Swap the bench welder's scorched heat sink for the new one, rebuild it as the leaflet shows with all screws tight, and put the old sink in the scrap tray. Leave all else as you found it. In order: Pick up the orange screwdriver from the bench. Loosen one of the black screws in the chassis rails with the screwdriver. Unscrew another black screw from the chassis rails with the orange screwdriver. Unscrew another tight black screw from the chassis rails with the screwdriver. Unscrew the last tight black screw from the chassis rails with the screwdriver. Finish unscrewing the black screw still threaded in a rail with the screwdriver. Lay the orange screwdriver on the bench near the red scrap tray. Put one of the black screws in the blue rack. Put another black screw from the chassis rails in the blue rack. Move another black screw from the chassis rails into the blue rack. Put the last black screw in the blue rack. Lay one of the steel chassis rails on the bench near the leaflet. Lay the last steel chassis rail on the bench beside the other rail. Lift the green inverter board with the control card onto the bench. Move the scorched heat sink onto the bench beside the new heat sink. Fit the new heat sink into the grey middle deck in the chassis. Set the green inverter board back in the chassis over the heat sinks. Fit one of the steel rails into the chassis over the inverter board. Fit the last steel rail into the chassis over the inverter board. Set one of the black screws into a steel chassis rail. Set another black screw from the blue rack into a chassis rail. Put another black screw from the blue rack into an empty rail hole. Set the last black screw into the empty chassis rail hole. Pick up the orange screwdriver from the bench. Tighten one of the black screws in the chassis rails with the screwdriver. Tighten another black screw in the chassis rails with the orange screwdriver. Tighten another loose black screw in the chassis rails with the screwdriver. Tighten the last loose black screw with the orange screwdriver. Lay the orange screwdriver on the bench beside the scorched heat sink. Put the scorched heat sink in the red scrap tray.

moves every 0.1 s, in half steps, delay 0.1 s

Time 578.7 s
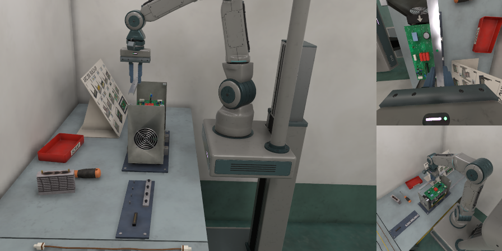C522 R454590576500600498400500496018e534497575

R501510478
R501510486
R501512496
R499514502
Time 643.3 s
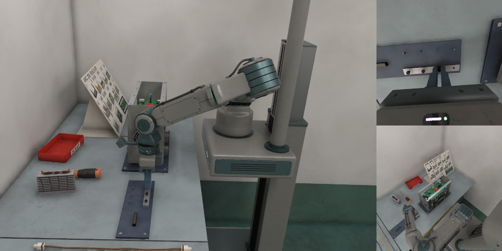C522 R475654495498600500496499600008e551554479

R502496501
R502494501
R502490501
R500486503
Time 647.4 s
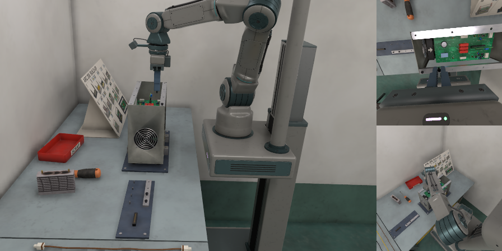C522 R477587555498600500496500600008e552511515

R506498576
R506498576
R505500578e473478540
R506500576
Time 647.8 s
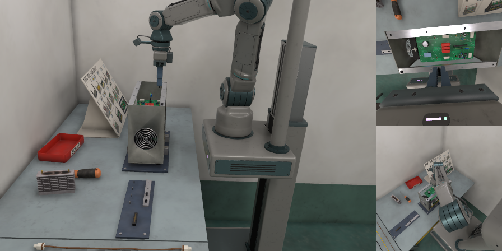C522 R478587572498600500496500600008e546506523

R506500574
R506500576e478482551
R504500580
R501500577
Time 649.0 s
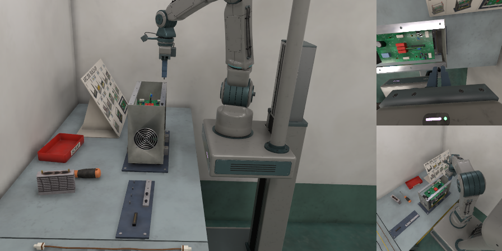C522 R480590610498600500496500600008e540496555

R501508506
R500510500
R501510498
hold
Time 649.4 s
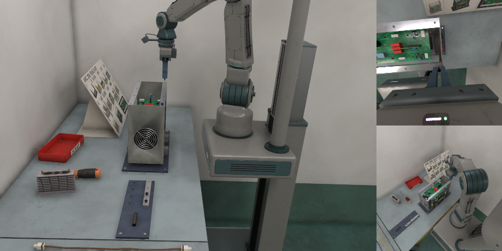C522 R480592610498600500496500600008e540496558

hold
hold
hold
hold
hold
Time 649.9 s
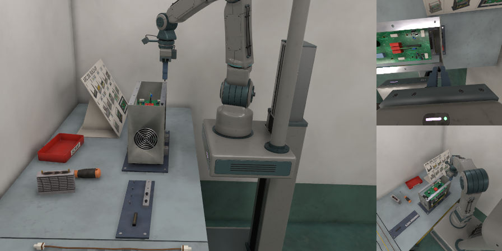C522 R480592610498600500496500600008e540496557

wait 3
R500502500
R500504500503500500500
R500504500504500501500
R498504499504500501500
R500504500504500501500
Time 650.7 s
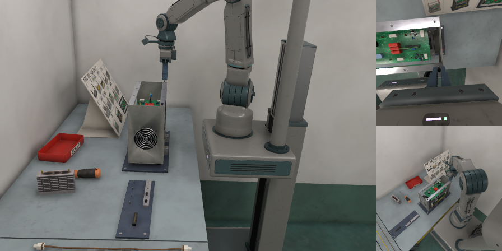C522 R480593610497600503496497600008e540496556

R499504502506500499500
hold
R499502502503500500500
R500502503
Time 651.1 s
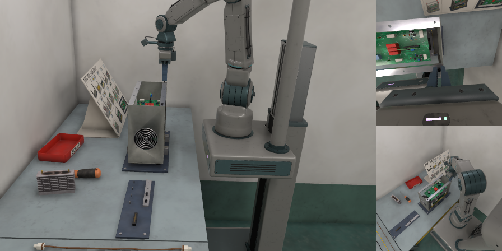C522 R480594610498600506496494600008e539497555

hold
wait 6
R500502500502500501500
R501502498504500501500
R501502498
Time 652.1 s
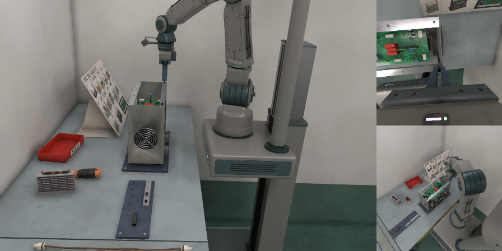C522 R480594610497600507496493600008e539497553

R500502500503500500500
R499502502503500500500
R500500500504500501500
hold
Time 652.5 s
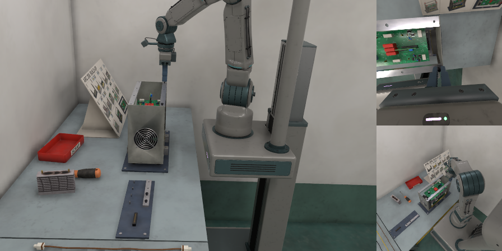C522 R480594610497600509496491599008e539497552

hold
hold
R500502500
hold
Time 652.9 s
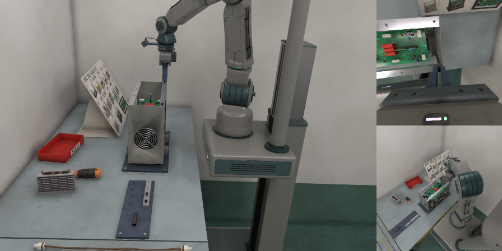C522 R480594610497599510496490599008e539497551

hold
hold
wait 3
R498502499
hold
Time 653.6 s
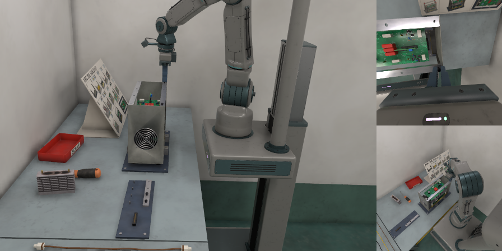C522 R480595610497599510496490599008e539497551

R500502500
R500502500
hold
R498502499
hold
R499502502
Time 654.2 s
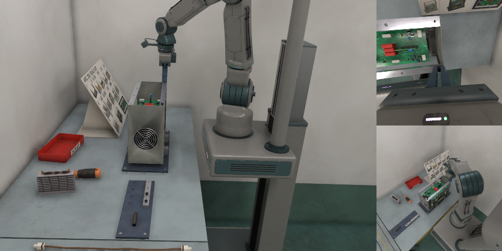C522 R480595610497599510496490599008e539497552

hold
R500500500
hold
hold
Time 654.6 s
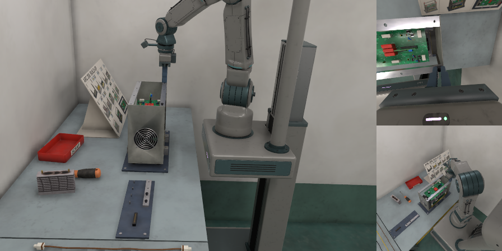C522 R480595610497599510496490599008e539497552

hold
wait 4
R499502502
hold
R500502500
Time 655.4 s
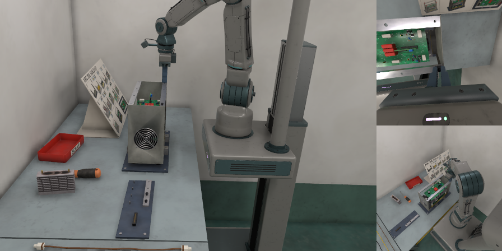C522 R480596610497599510496490599008e539497552

hold
R500502500
R501502498e495502496
R501502498
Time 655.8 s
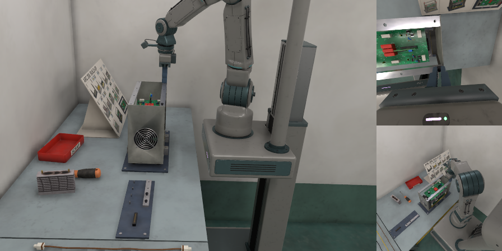C522 R480596610497599510496490599008e538497552

R500502497
hold
hold
hold
hold
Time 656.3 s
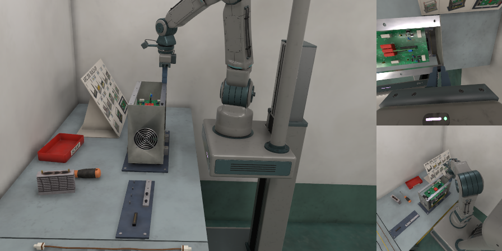C522 R480596610497599510496490599008e538497552

hold
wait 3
R500500497498500499514
hold
hold
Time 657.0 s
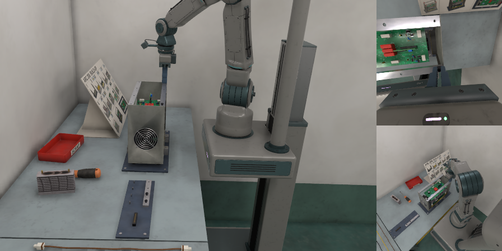C522 R480596610497599510496490599022e538497552

hold
hold
R502492501494500501500
R503486502490500500500
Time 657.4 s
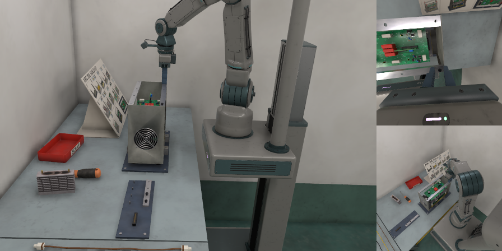C522 R480595610497600508496492600022e539497553

R502482504488500499500
R500484503488500499500
R502490501491500499500
hold
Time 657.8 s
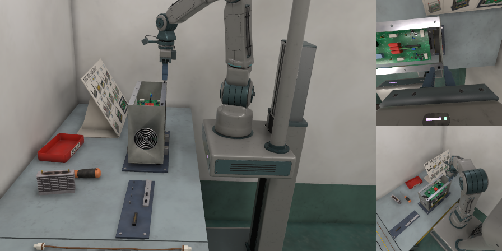C522 R481592610498600500496500600022e540496558

hold
R498500499
hold
hold
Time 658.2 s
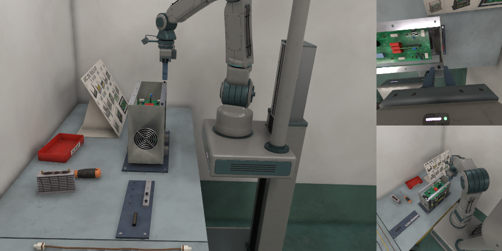C522 R480592610498600500496500600022e540496558

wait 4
R499494484
R497488470
R497484463e494510444
R496484465
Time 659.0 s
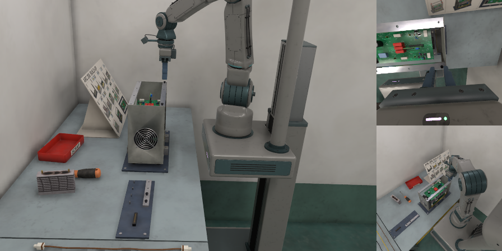C522 R480590605498600500496500600022e539497550

R497490450
R496498435
R499500427e512520429
R502500427
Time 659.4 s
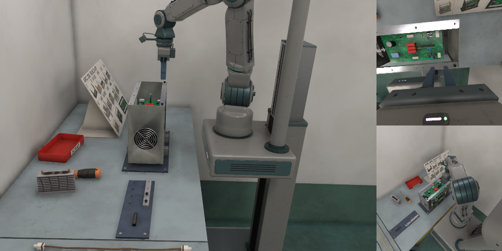C522 R479589594498600500496500600022e541501537

R499498427
R498498429e520520445
R498500429
R500504426
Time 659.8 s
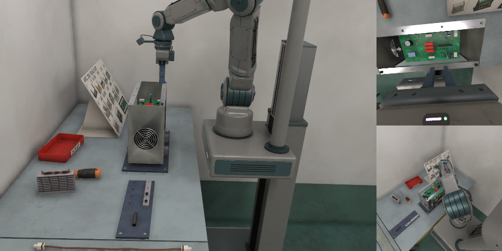C522 R479588578498600500496500600022e545505524

R504506424e531524451
R504504424
R501504421e531524458
R500502426
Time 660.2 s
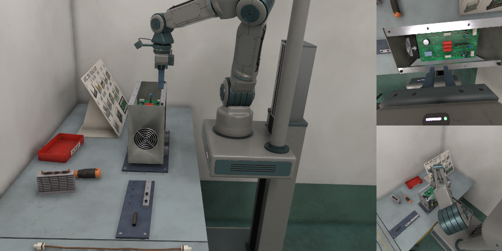C522 R479589561498600500496500600022e552511514

R498500429e526522467
R496500428
R496498428
R498496429e523522475
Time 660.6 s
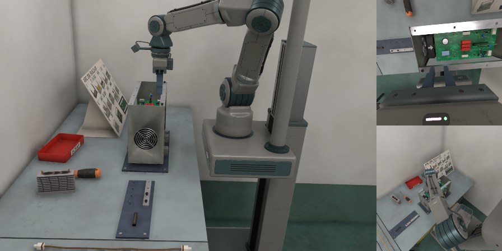C522 R479589543498600500496500600022e558515508

R499500430
R497502426
R498502424e519522477
R498504424
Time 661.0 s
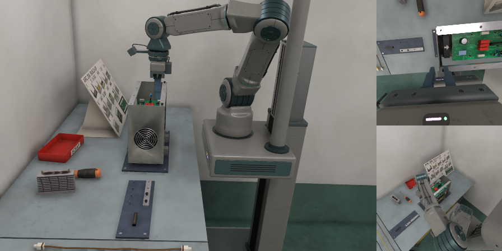C522 R478589529498600500496500600022e562521503

R496512425
R495520429e507524478
R494526434499500502500
R494528436
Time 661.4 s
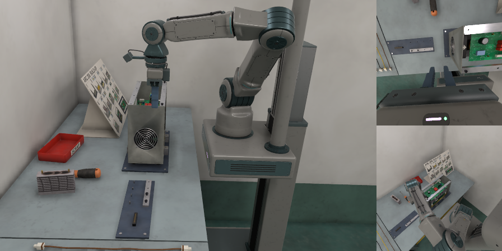C522 R478593513498600500496499600022e564526498

R496526438
R493526438e498524476
R492524437
R490528439
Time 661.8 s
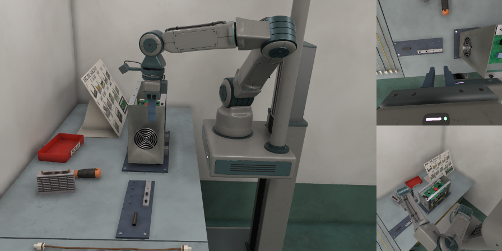C522 R476599500498600500496499600022e563531493

R494548458
R497568478e492532477
R499576487
R501576488
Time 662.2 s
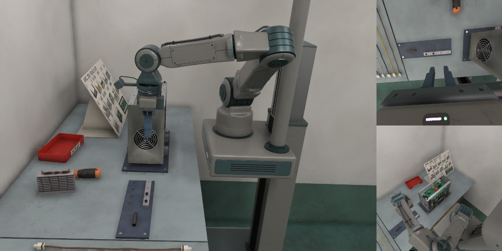C522 R475610491498600500496500600022e561538488

R502576487
R502578484e493540475
R503578482
R502580484
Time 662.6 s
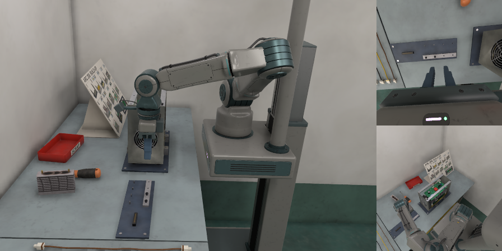C522 R476628488498600500496500600022e560546483

R502580487
R504576488
R503558492
R500540497e494526488
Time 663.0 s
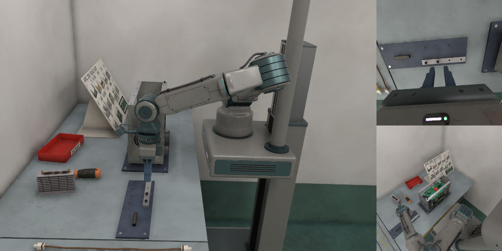C522 R476644485498600500496500600022e557553479

R497530500
R498526499
R500516500
hold
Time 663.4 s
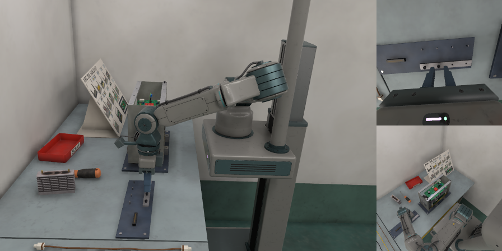C522 R476651485498600500496500600022e556557478

hold
hold
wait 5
R497504500
R498510499
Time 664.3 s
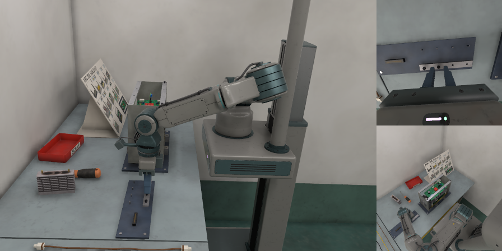C522 R476651485498600500496500600022e556557478

R498512499
R498510499
R497510500
R498510499
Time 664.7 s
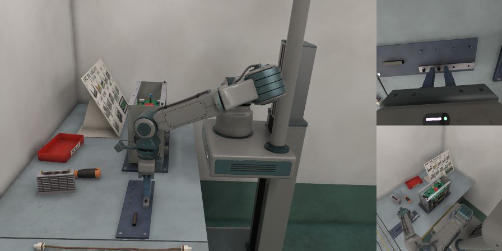C522 R475654485498600500496500600022e555558477

R500506500
hold
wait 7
R500500500500500500497
hold
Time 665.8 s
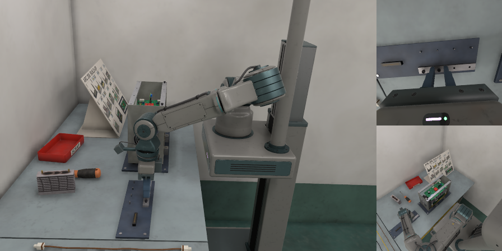C522 R475655484498600500496500600022e555559477

hold
R500500500500500500497
hold
R500500500500500500497
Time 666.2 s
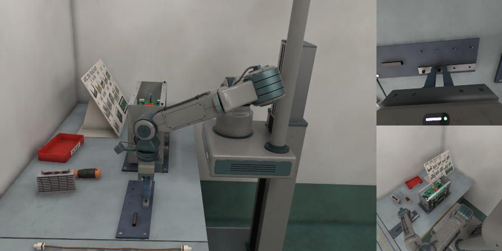C522 R475655484498600500496500600016e555559477

hold
R500500500500500500497
hold
R499498502500500500497
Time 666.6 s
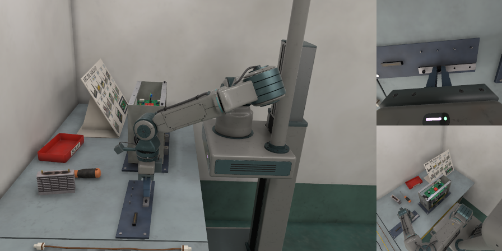C522 R475655484498600500496500600010e555559477

hold
hold
R500500500
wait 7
R500498500
R499494502
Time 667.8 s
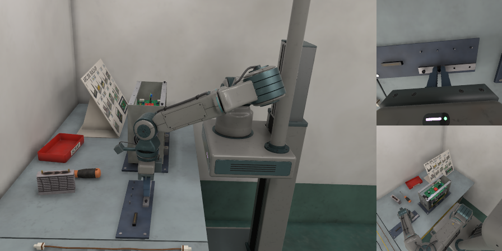C522 R475655484498600500496500600008e555559477

R500492500
R500492500
R500490500
R500484500
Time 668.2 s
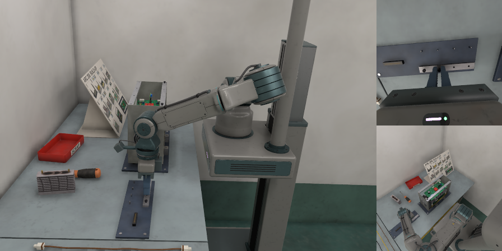C522 R475653484498600500496500600008e555558477

R500482500
R500484500
hold
hold
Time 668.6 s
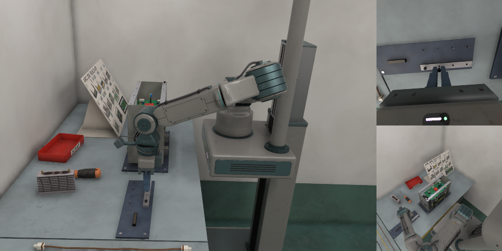C522 R475650484497600500496500600008e556556478

hold
R499484504
R500466507
R500460510
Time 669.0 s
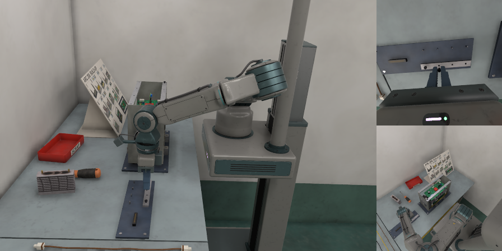C522 R475645485498600500496500600008e556554479

R499462509
R499464509
R500462510e507484508
R498450523
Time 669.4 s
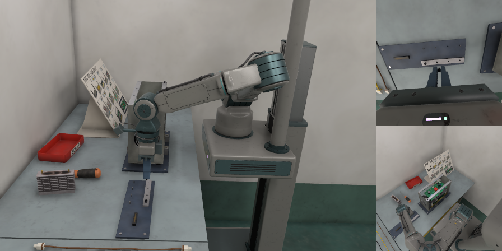C522 R475638487497600500496500600008e558549481

R494440535
R494434542
R491432543
R491434543e497468520
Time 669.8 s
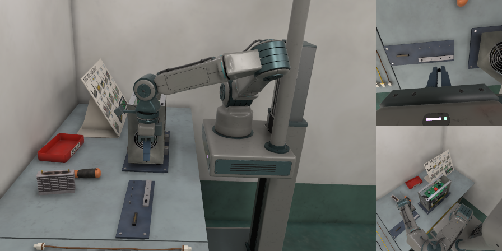C522 R474624495497600500496500600008e558541486

R493436544
R493436547
R492434549
R493432544e495468524
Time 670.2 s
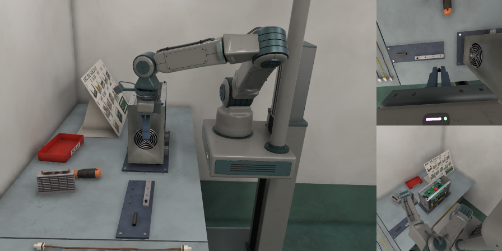C522 R472610505497600500496500600008e557533491

R495434541
R496442542
R496450542
R494456542e491482516
